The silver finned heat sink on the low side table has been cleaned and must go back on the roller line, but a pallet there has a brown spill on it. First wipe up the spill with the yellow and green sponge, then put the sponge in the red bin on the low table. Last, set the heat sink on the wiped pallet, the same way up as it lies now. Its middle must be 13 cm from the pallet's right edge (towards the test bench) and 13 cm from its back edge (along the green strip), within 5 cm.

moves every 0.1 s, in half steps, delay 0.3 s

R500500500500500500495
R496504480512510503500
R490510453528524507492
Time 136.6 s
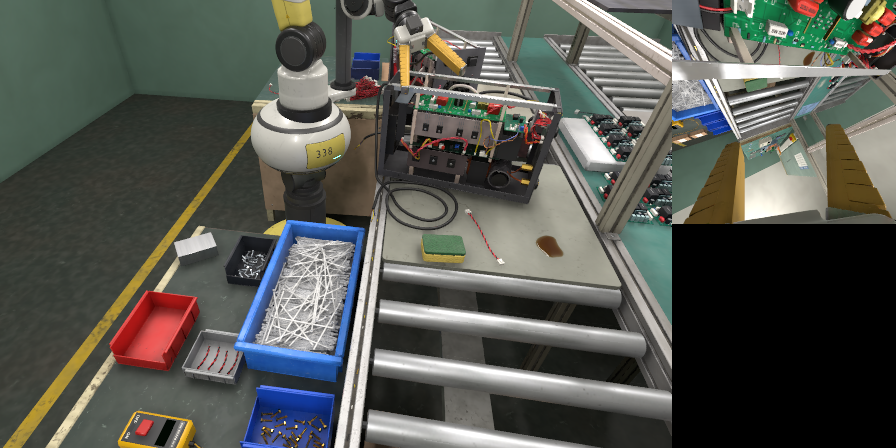C539 R559580483528550418595474516111e458489566

R487518431540534508500
R488524429546538507500
R488528434546538502495
R490532437545538499494
R492538443545540495500
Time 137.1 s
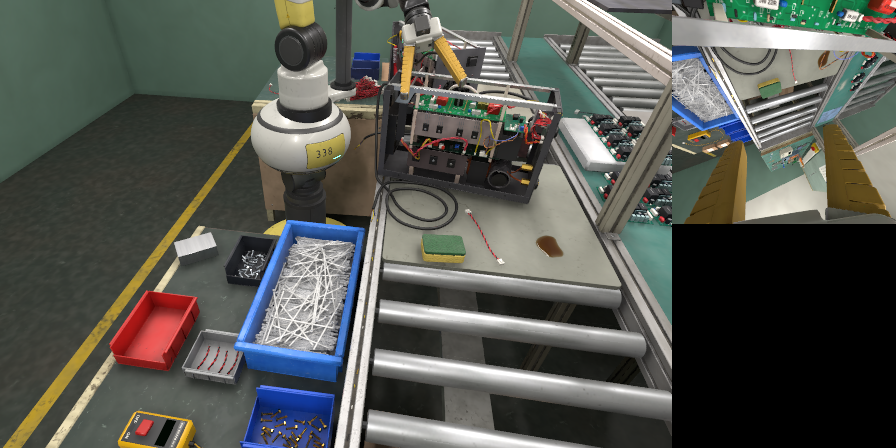C539 R557584472510570429597477490103e468487564

R496540445545540491500
R497542447544538488500
R496546449541540484496
R498548450538540481500
R499550453537540478500
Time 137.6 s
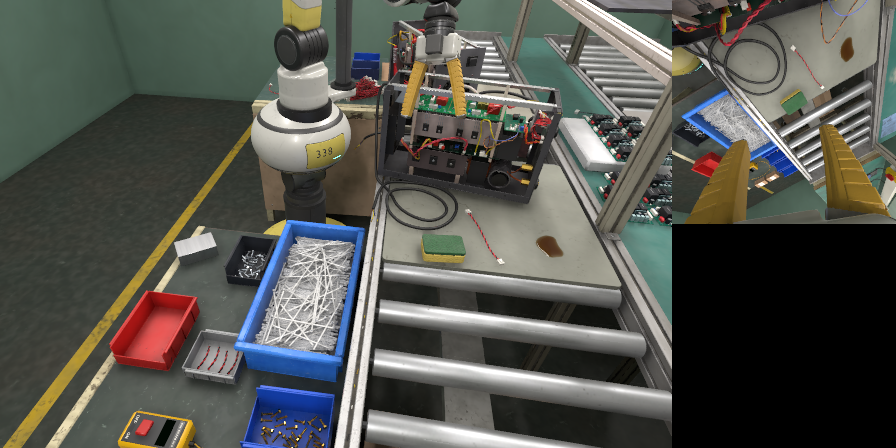C539 R555593457496592462585483450097e487488550

R499550455535540475500
R501552456532540471496
R503552457529540467500
R503554457527540467500
R505556458526540466500
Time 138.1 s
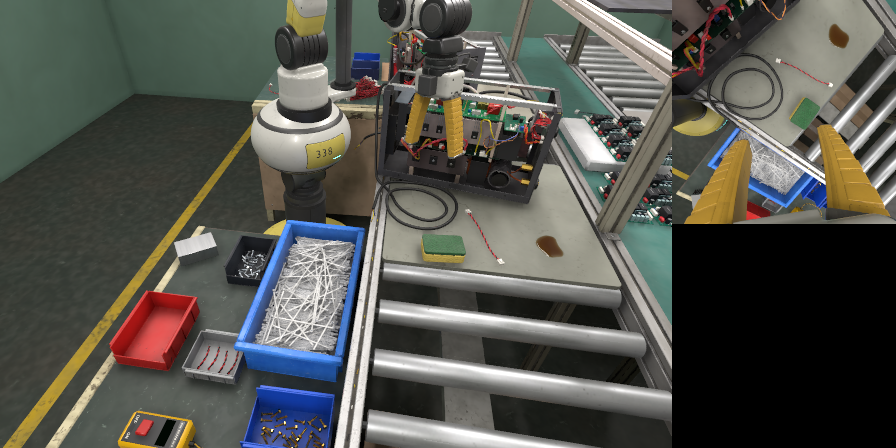C539 R555607445509599493558490419090e496494530

R504556460522540464500
R504556460518540462500
R504556460515542460496
R504558460511542459500
R504558460508542460500
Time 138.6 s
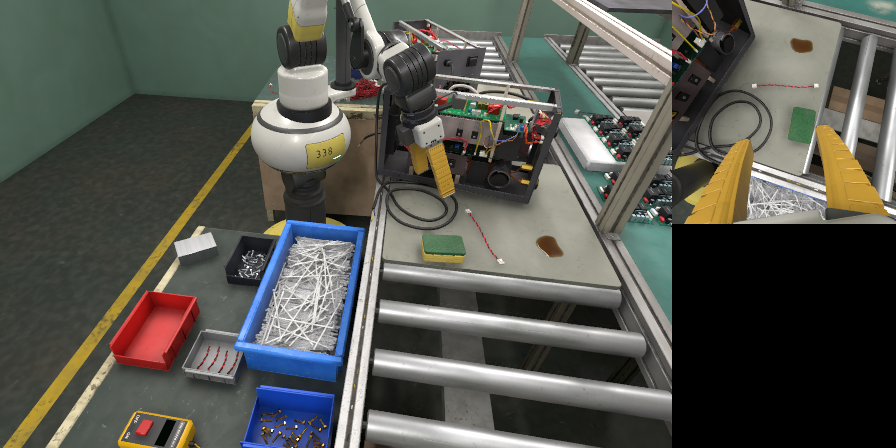C539 R556621434540592505523496403090e496502511

R503542470505532471500
R501520485
hold
R499500502500500500500
hold
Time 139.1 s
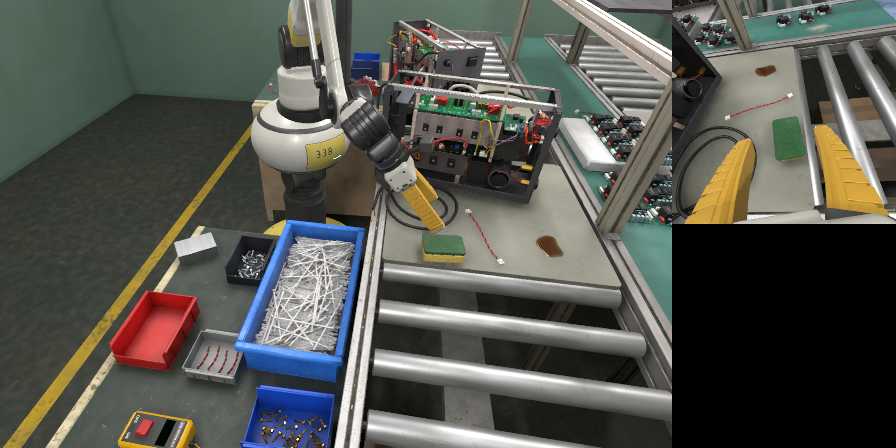C539 R556633426564577495492500400086e494511499

hold
hold
R514534498
R530570499
R538586496
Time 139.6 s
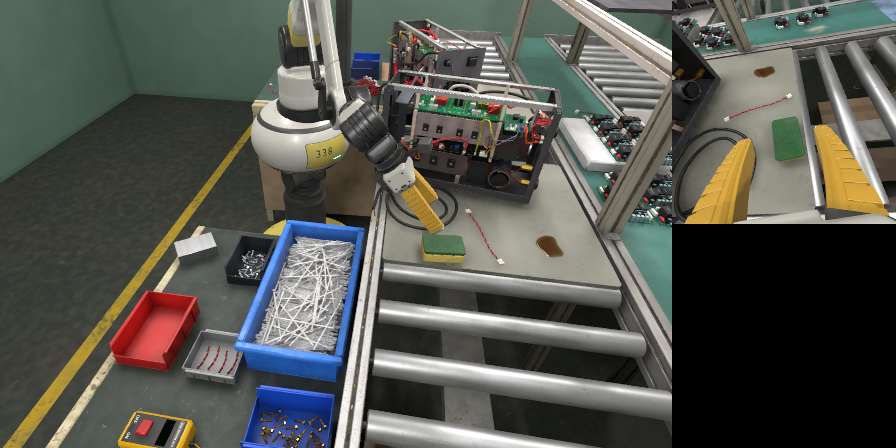C539 R556633426564577495492500400086e494511499

R535582497
R530568499
R527554500
R515532501
R504510500
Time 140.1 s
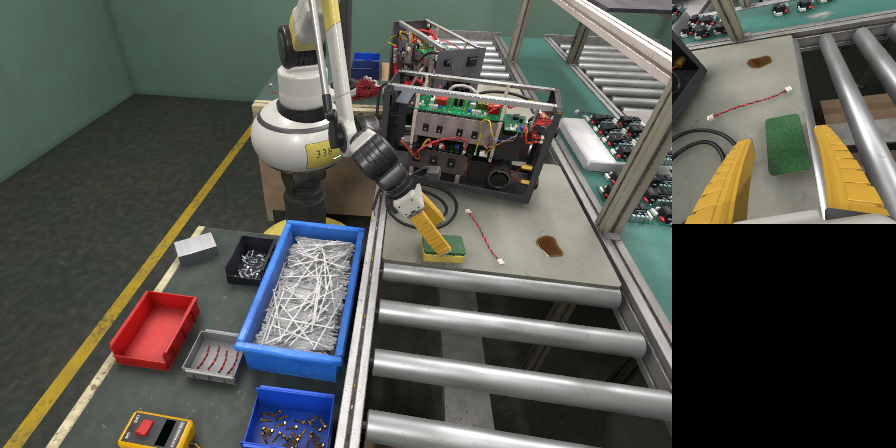C539 R564652425564576495492500400086e502525488

R500500500
R500498500500500500460
R500500500500500500460
R500500500500500500460
hold
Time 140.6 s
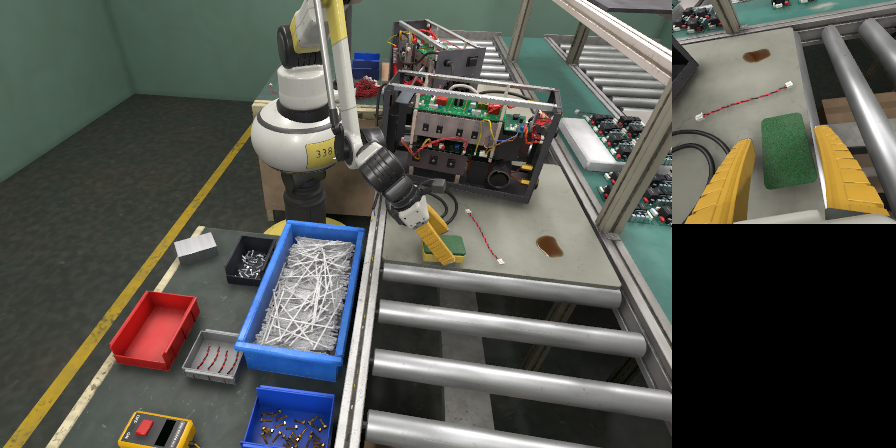C539 R566656425564577495492500400086e503528486

hold
R500500500500500500470
hold
hold
hold
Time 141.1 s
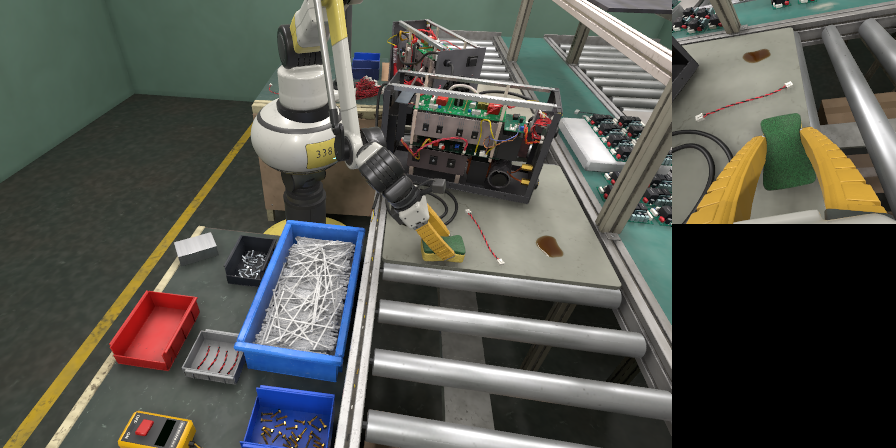C539 R566656425564576495492500400042e503528486

hold
R510456503
R524418505500498500500
R555416515
R584448519
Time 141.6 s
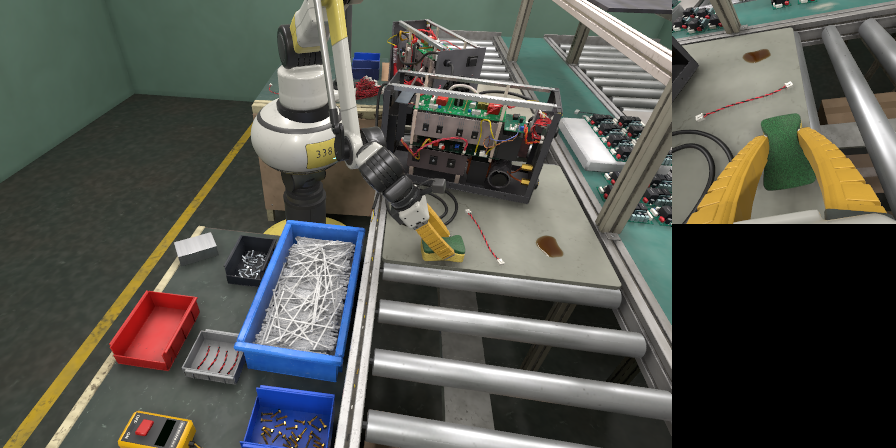C539 R567653425564576495492500400042e503526488

R605476522
R611490527
R615500529
R612504526498498499500
R612506526
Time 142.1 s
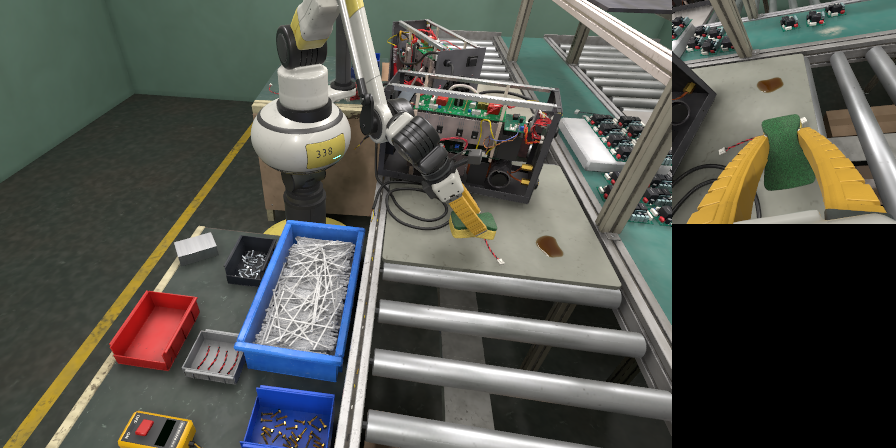C539 R588640430564577496493500400042e511519497

R609510526
R608516526
R602522523
R574544518501498498500
R542562509
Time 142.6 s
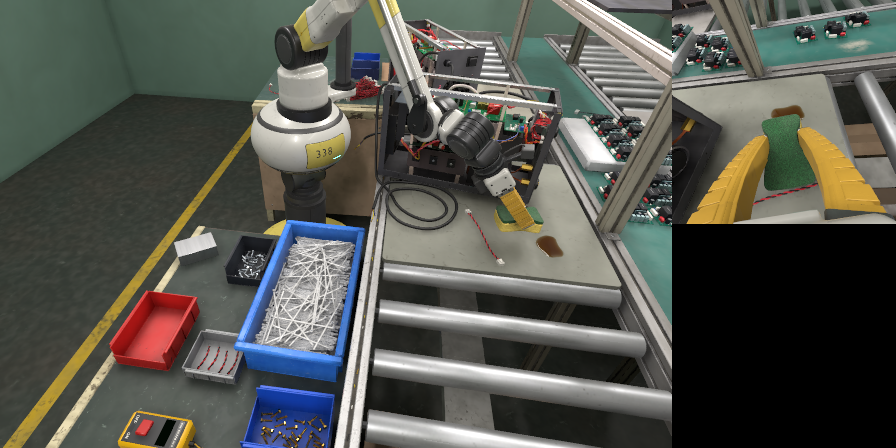C539 R617642436564577496494500400042e525526500

R516566503
R504550502
R498526499
R498512499
hold
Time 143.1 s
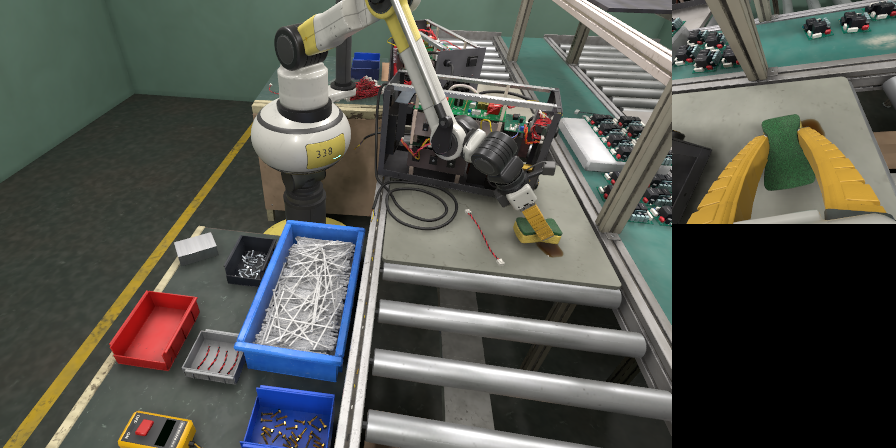C539 R628655439564576497495500400042e533537498

hold
R528502489500502500500
R554502480500506500500
R572504475499506502500
R563502475500508500500
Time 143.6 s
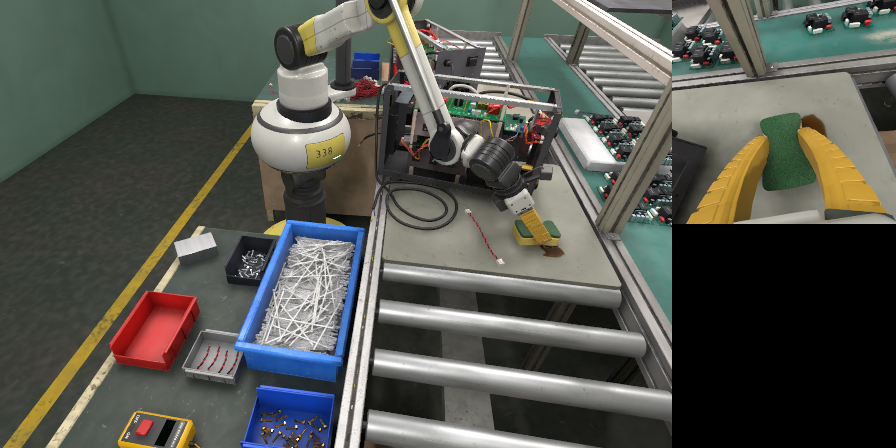C539 R629656438565576497495500400042e534539498

R514502480500508500500
R460502485498510499500
R428500487498512499500
R430502488498512499500
R480502481500510500500
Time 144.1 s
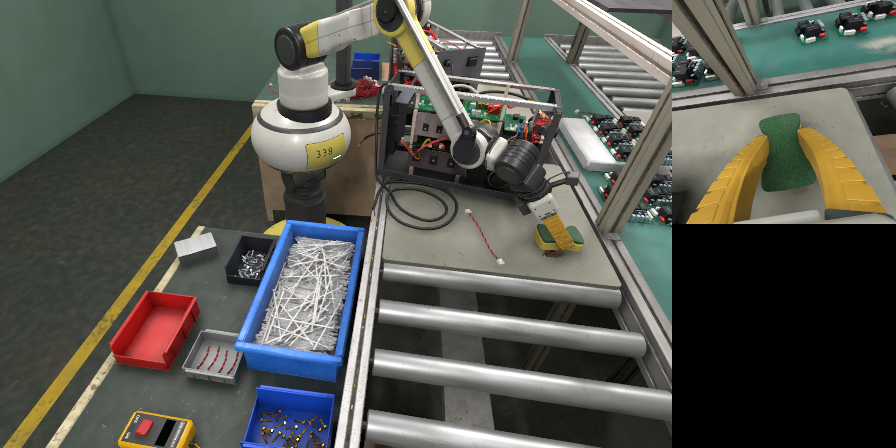C539 R637657433564577493488500401042e537543498

R532502471501510503500
R564504464501512503500
R560502469500512500500
R510500480498510499500
R453502491498508499500
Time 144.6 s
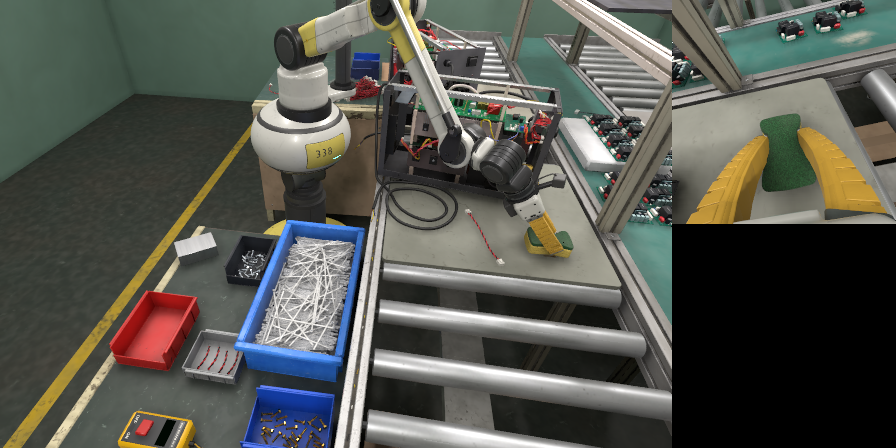C539 R635657428562577487479501402042e536544497

R417500497498508499500
R414496498500506500500
R435474497
R453448492
R455438487
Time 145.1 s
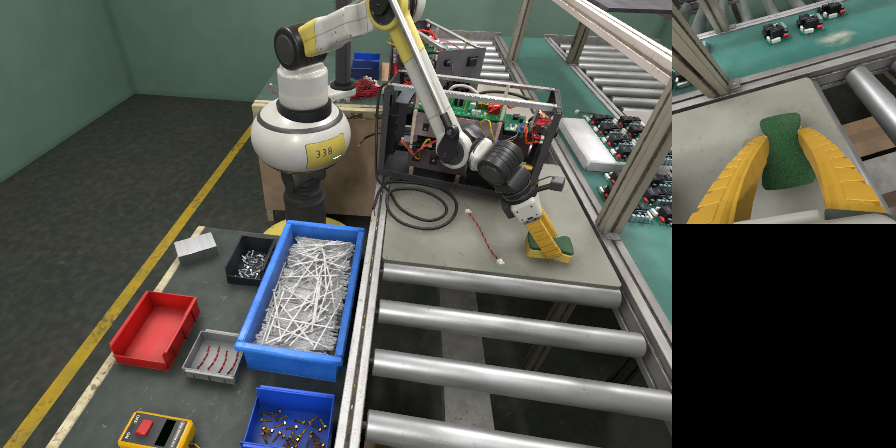C539 R626656425562576482472500404042e533539496

R445442480
R429450472
R424458470
R423460467
R428464470
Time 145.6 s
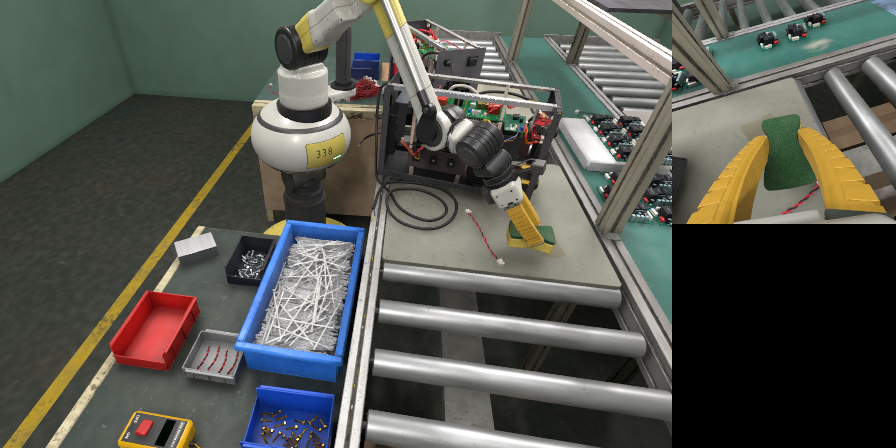C539 R611643422562577482471500404042e523527498

R454476480
R483492494
hold
hold
R453500491500510500500
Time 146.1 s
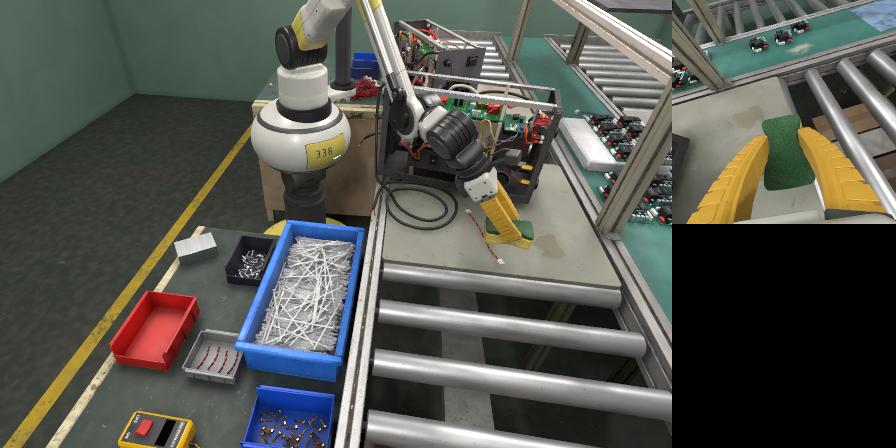C539 R597635416562576482471500404042e514521498

R409500480500520500500
R383500476500524500500
R386502478500524500500
R384504477500524500500
R386502478499524502500
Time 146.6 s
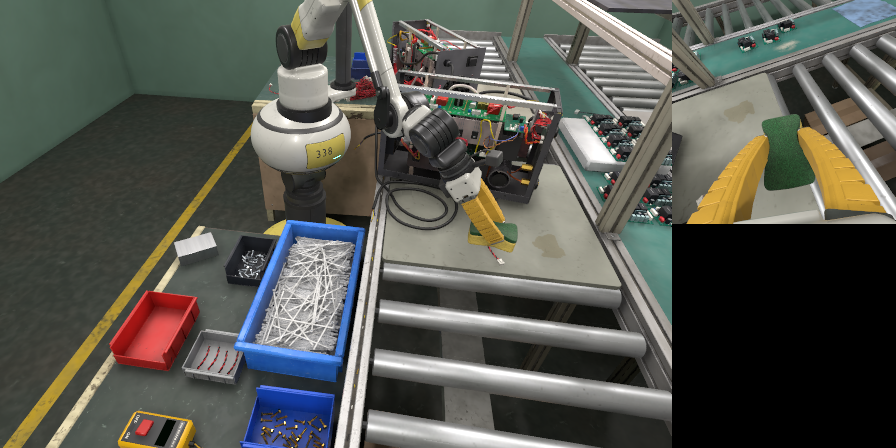C539 R582635413560576475461500408042e508517498

R386506478501524503500
R388506479501524503500
R385508480502524501500
R386510483499524502500
R387512485499524502500
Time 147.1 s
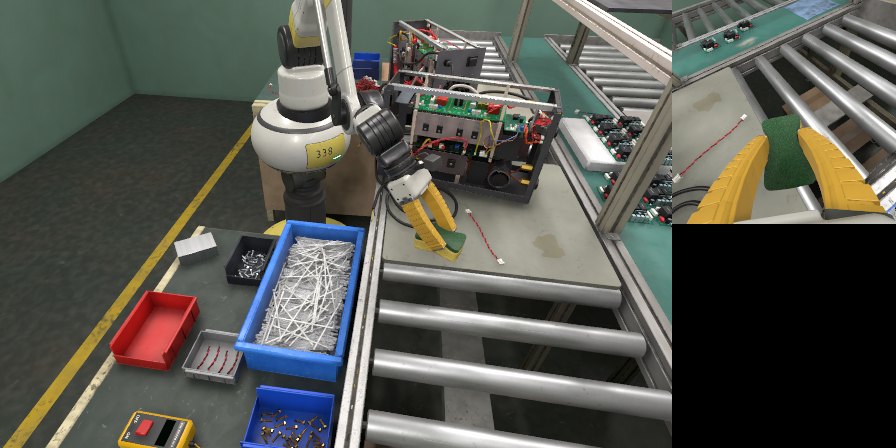C539 R552637408553576463442500418042e497513498

R384512486501524503500
R384514486502524501500
R387516485501524503500
R384518486499524502500
R385518489499524502500
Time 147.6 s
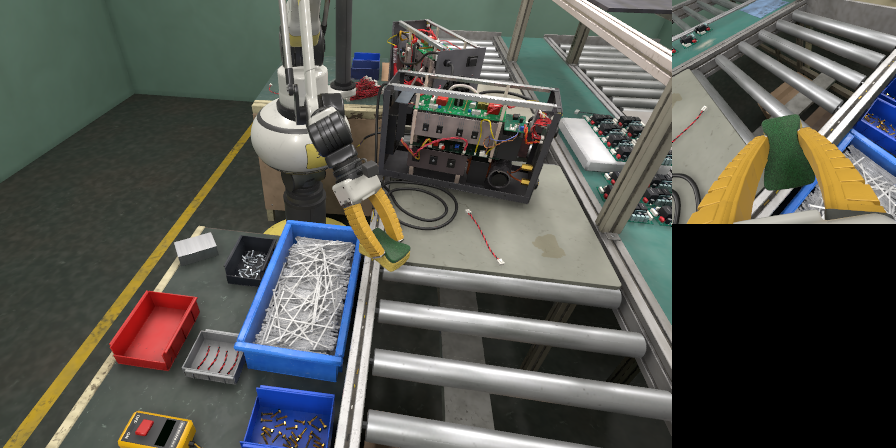C539 R523639404544576453427501432042e485512496

R385520491502526501500
R388520492502526501500
R385524493501526503500
R385524493499524502500
R385526495501524503500
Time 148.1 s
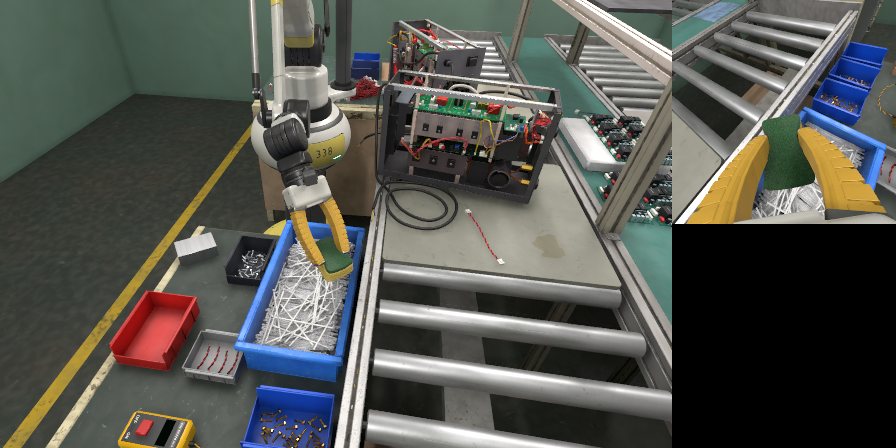C539 R493644402533576445414501450042e474514493

R384528497501524503500
R387530499502524501500
R387532499500526500500
R389532499499526502500
R388532501501524503500
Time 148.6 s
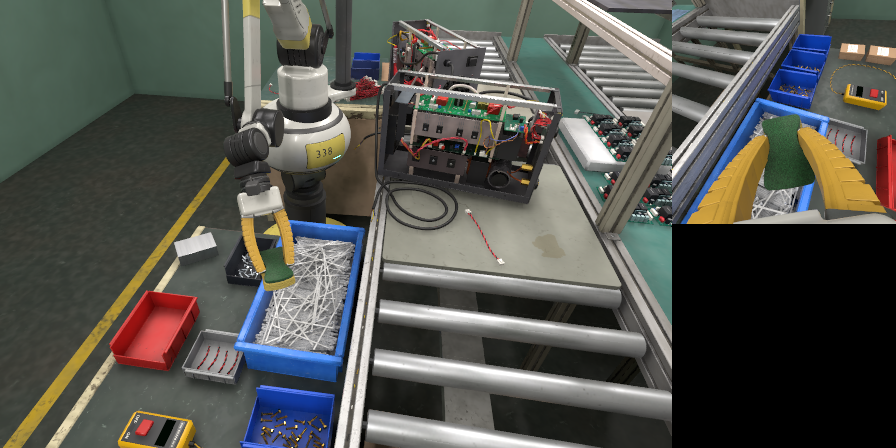C539 R463651401521576439405501469042e461519490

R390534502502524501500
R387536503502524501500
R389538504501524503500
R390538507501524503500
R390536507500524500500
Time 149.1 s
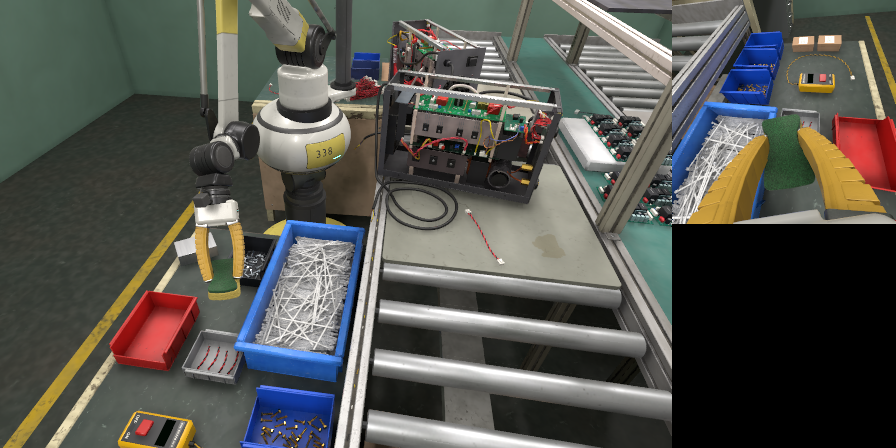C539 R434660402507576436401501490042e448527488

R388536506500526500500
R391536505501524503500
R400534505501522503500
R434524503502516501500
R477508502
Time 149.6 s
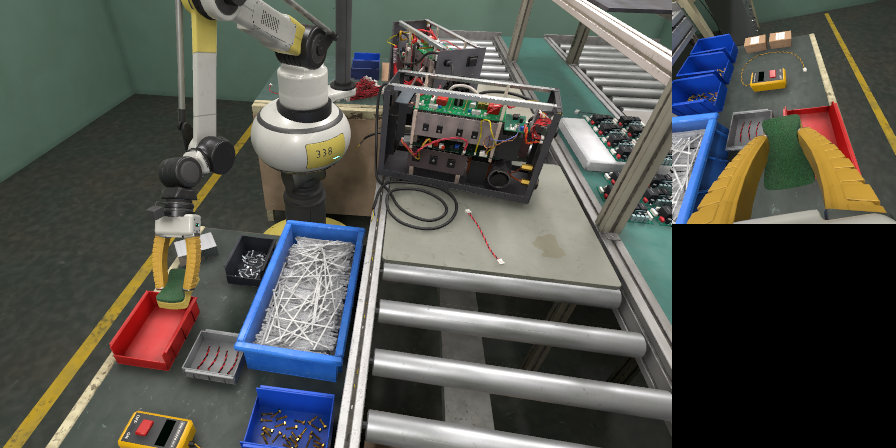C539 R406670404494576436401501511042e435537488

R500500500
R502498501499500502500
R500500500
hold
R500504496
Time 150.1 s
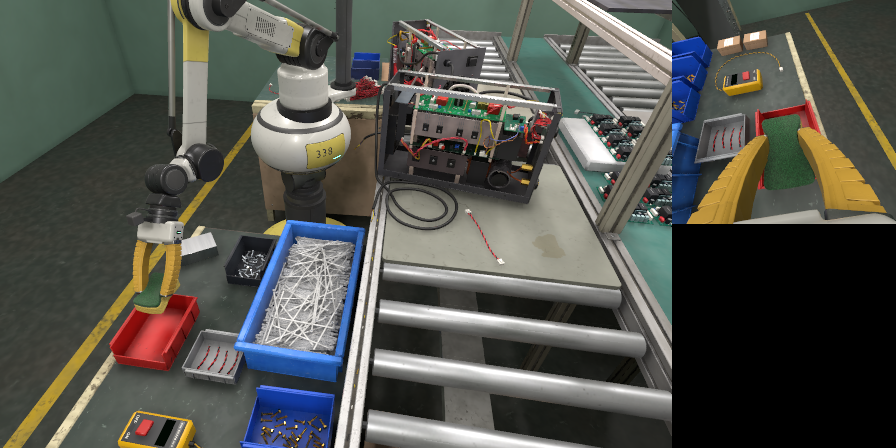C539 R397673404489577437402500517042e431540488

R497522479
R492542461
R492558456
R494562466
R496568480
